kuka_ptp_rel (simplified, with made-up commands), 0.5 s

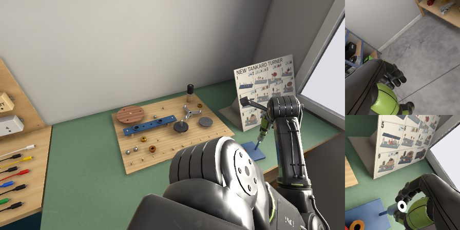R joints -43 10 104 119 30 -93 25, -129 -633 122, -4 -2 -100, -24 -97 3, 14, tips 15 32 124, 24 60 125, 6 61 125, -10 43 56, -22 42 51. L joints -47 59 92 132 68 -109 41, 221 533 284, 1 0 -100, -71 -71 -1, 41, tips 15 -19 124, 21 -75 125, 4 -75 125, -13 -75 121, -28 -76 109. Torso joints 466. Base. Head -70 40. Camera 46 -79 595, 26 -72 -64, -94 -34 0

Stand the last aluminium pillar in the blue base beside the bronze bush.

R: PTP_REL {A1 1.01, A2 -1.15, A3 -1.28, A4 -0.44, A5 -1.17, A6 1.87, A7 -0.32}
R: GRIP(0.0)
L: GRIP(40.4)
